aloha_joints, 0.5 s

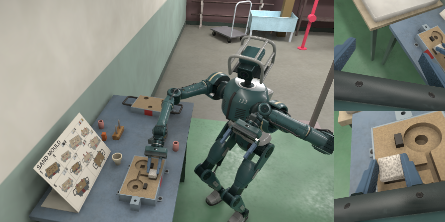R joints 90 10 -102 54 -80 26 -3, 707 44 91, 57 58 -58, 71 -71 -1, 39. L joints 135 73 -100 125 -107 81 59, 469 316 325, 81 10 -57, 12 -99 0, 110. Torso joints 334. Base. Camera 1174 831 1067, -47 -68 -56, -82 57 1
[2.361, 1.270, -1.743, 2.177, -1.863, 1.407, 1.023, 1.00, 1.576, 0.182, -1.774, 0.951, -1.388, 0.456, -0.060, 0.35, 0.334, 0.000, 0.000, 0.000]

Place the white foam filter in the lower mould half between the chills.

[2.361, 1.270, -1.743, 2.177, -1.863, 1.407, 1.023, 1.00, 1.556, 0.182, -1.776, 0.945, -1.392, 0.440, -0.069, 0.25, 0.334, 0.000, 0.000, 0.000]
